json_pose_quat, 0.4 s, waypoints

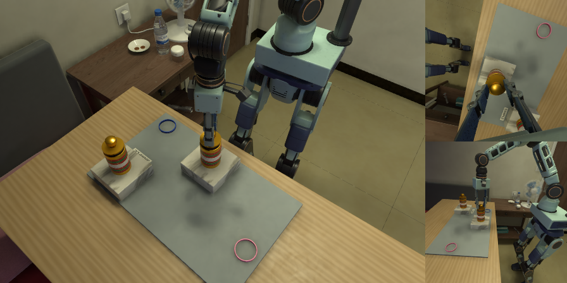R 538 -19 184, 0 0 -100, 91 41 0, 41. Base. Camera 1002 274 830, -53 -33 -78, -53 85 0
{"arm": {"position": [0.538, -0.019, 0.184], "rotation": [0.000, -0.543, -0.840, 0.001], "gripper": 0.041}, "base": [0.000, 0.000, 0.000]}

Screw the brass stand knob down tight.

{"arm": {"position": [0.539, -0.019, 0.184], "gripper": 0.000}}
